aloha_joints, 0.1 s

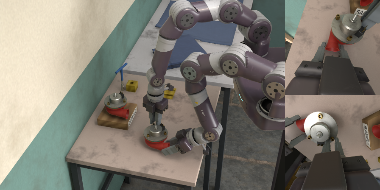R joints -12 53 27 84 1 15 -43, 453 -103 80, 2 1 -100, 81 -58 1, 18. L joints -34 79 25 101 10 -77 5, 408 2 26, 74 -29 -61, -37 -93 0, 46. Torso joints 841. Base. Camera 506 1338 1269, 0 -81 -59, -100 2 -3
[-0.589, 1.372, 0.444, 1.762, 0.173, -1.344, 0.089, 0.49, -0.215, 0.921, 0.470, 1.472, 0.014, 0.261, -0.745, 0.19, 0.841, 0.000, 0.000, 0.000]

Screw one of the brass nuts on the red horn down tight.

[-0.590, 1.372, 0.443, 1.761, 0.178, -1.337, 0.091, 0.40, -0.208, 0.933, 0.463, 1.444, 0.020, 0.296, -1.190, 0.25, 0.841, 0.000, 0.000, 0.000]
